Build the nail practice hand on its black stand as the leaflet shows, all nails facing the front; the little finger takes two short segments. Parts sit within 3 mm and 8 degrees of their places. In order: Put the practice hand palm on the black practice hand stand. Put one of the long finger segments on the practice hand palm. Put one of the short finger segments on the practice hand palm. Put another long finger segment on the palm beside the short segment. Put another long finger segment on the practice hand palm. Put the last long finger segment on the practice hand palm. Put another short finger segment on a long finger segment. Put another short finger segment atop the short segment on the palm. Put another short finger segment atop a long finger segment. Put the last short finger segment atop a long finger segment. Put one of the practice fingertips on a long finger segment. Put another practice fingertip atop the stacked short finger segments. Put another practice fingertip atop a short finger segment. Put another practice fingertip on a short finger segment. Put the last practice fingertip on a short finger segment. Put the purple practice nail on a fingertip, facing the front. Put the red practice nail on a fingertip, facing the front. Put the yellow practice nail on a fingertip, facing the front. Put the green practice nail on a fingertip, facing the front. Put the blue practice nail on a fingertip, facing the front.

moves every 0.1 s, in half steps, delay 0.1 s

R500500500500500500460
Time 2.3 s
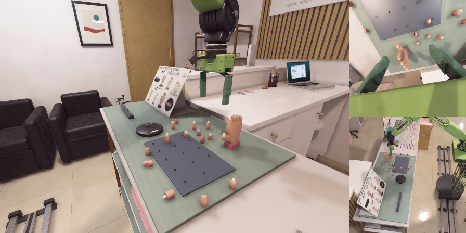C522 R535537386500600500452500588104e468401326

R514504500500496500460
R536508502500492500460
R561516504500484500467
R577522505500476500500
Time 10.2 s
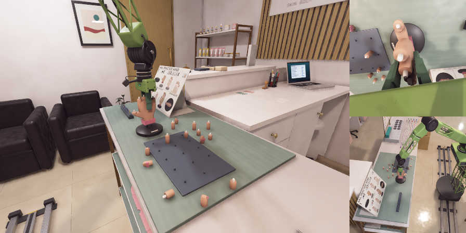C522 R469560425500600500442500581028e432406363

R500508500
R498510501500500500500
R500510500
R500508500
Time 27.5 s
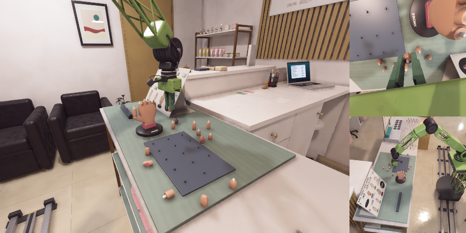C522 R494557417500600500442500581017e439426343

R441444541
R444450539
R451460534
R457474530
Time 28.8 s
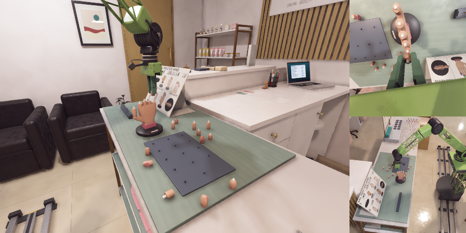C522 R476544430500600500442500581017e424419346

R500510500
R502510499
R500510500
R500512500
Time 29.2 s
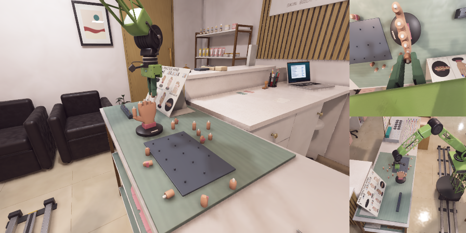C522 R476547430500600500442500581017e425420347

R500512500
R500510500
R500510500
R500510500
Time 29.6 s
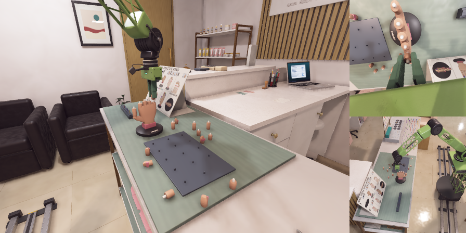C522 R476549430500600500442500581017e425421348

R500510500
R500510500
R500510500
R500510500
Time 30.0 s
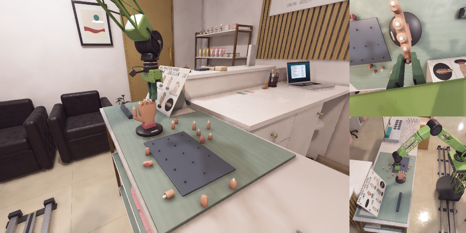C522 R476551430500600500442500581017e426422349

hold
R500502500
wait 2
R500502500500500500516
hold
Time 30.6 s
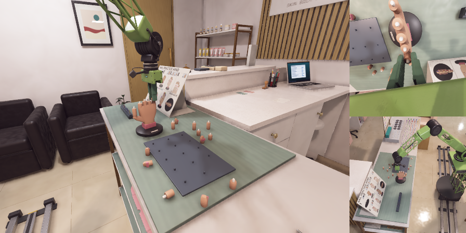C522 R476552430500600500442500581017e426423349

hold
hold
hold
hold
R503478500
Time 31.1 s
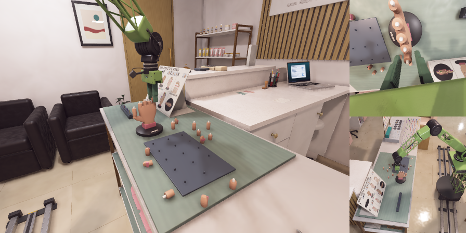C522 R476552430500600500442500581033e426423349

R511456505
R536454514
R562474525
R579510530
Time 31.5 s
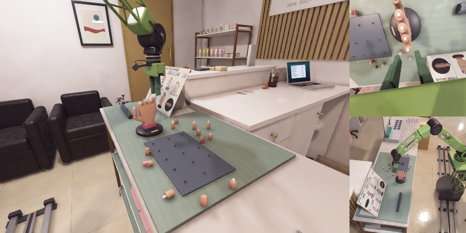C522 R483544432500600500442500581033e429424348

R583536527
R588554517
R586558504
R585556485
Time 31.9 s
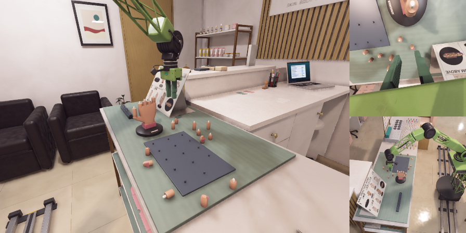C522 R502553436499600500442500581033e441438353

R581556473
R574554463
R566552461
R552548466
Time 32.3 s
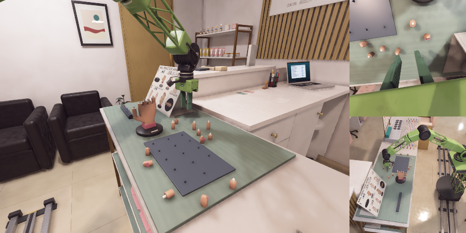C522 R516564430499600500442500581033e450445352

R537544476
R521534485
R511526492
R503514498
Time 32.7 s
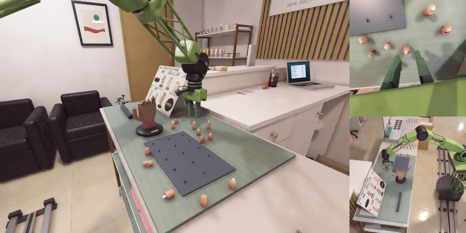C522 R524573425500600500442500581033e457451350

hold
R500500500
hold
R500504500
R499516498
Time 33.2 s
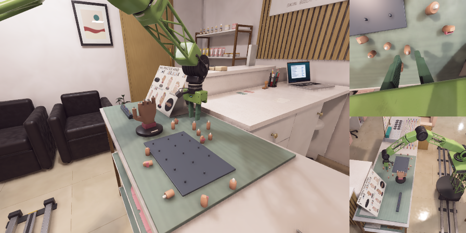C522 R524574425500600500442500581033e458452351

R499532498
R500544500
R500544500
R499536498
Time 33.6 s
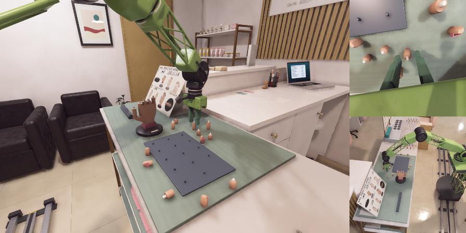C522 R524581425500600500442500581033e459455352

R500526500
R500514500
R500504500
hold
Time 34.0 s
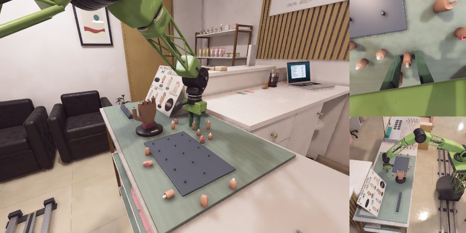C522 R524586425500600500442500581033e460458353

R500498500500500500467
hold
hold
hold
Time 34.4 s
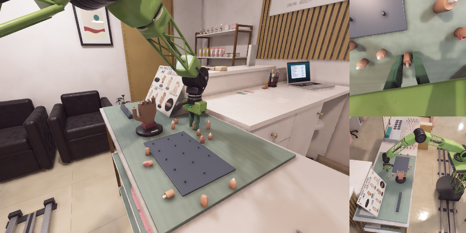C522 R524586425500600500442500581018e460458353

hold
hold
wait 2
R500478500
R497456500
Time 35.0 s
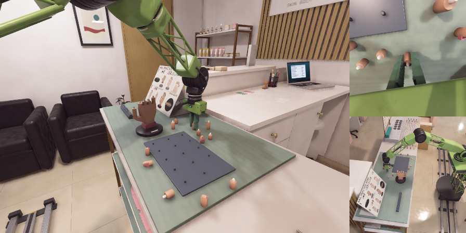C522 R524585425500600500442500581016e459457353

R478434501
R457428501
R438424502
R430428501
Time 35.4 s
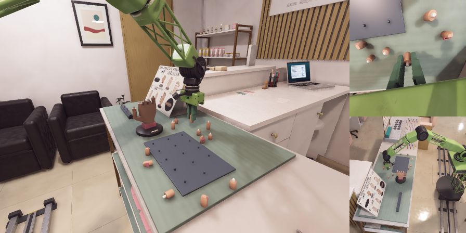C522 R517571425500600501442500581016e452444350

R428434502
R425434504
R423434502
R423434502
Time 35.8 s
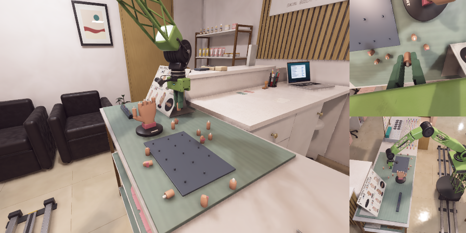C522 R501556425500600500442500581016e440430347

R425434501
R425436501
R425442501
R428452502
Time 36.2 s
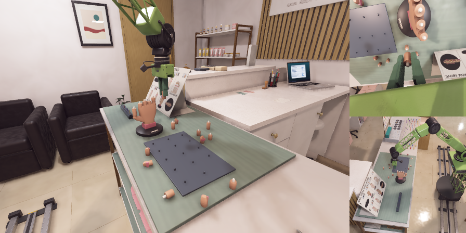C522 R485542426500600500442500581016e427418343

R436476503
R450496501
R470514502
R488518501
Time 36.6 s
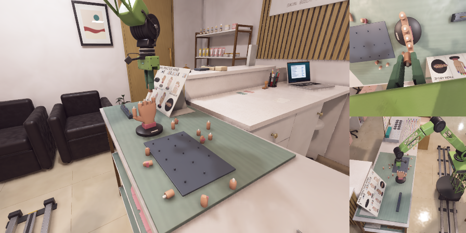C522 R472538426500600500441500581016e421414343

R497514500
hold
hold
hold
